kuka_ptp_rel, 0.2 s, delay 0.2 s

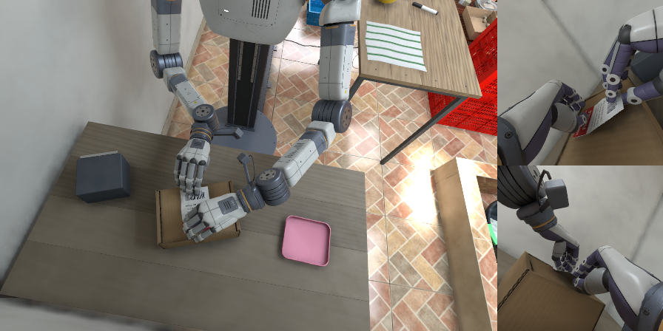R joints 7 10 -38 104 -72 -39 77, 589 -46 906, 87 3 -50, 50 2 87, 0, tips 15 39 124, 21 52 126, 4 53 126, -12 50 121, -28 49 109. L joints 40 15 -38 75 79 -35 -46, 675 -27 898, 35 -51 -78, -45 64 -62, 11, tips 16 -38 122, 21 -64 126, 4 -64 125, -13 -65 122, -27 -67 109. Torso joints 689. Base. Camera 819 74 1583, -44 1 -90, -16 98 9

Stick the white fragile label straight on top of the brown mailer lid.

R: GRIP(22.8)
R: SET_thumb({thumb_x 0.2, thumb_y -9.7, thumb_z 0.0})
R: SET_index({index_x 0.0, index_y 8.2, index_z -0.1})
R: SET_middle({middle_x 0.0, middle_y 7.3, middle_z -0.1})
R: SET_ring({ring_x 0.0, ring_y 10.2, ring_z 0.4})
R: SET_little({little_x -0.9, little_y 11.6, little_z -0.1})
L: GRIP(38.9)
L: SET_thumb({thumb_x -0.1, thumb_y 3.5, thumb_z 0.2})
